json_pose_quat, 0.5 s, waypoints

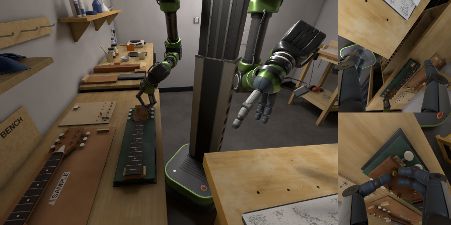R 301 -238 53, 20 -9 -98, -6 99 -10, 12, tips 0 -15 130, 12 15 131, -12 12 130. L 441 323 273, 27 -9 -96, 91 -31 29, 126, tips 0 75 145, 12 -74 147, -12 -74 147. Base. Camera 880 360 557, -67 -49 -56, -58 81 -2
{"right": {"position": [0.301, -0.238, 0.053], "rotation": [0.097, -0.037, 0.993, -0.049], "gripper": 0.012, "thumb": [0.000, -0.015, 0.130], "index": [0.012, 0.015, 0.131], "middle": [-0.012, 0.012, 0.130]}, "left": {"position": [0.441, 0.323, 0.273], "rotation": [0.119, 0.804, 0.577, 0.084], "gripper": 0.126, "thumb": [0.000, 0.075, 0.145], "index": [0.012, -0.074, 0.147], "middle": [-0.012, -0.074, 0.147]}, "base": [0.000, 0.000, 0.000]}

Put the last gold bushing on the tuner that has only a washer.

{"right": {"position": [0.324, -0.263, 0.080], "rotation": [0.089, -0.058, 0.993, -0.042], "gripper": 0.014, "thumb": [0.000, -0.016, 0.130], "index": [0.012, 0.016, 0.131], "middle": [-0.012, 0.014, 0.130]}, "left": {"position": [0.440, 0.323, 0.274]}}
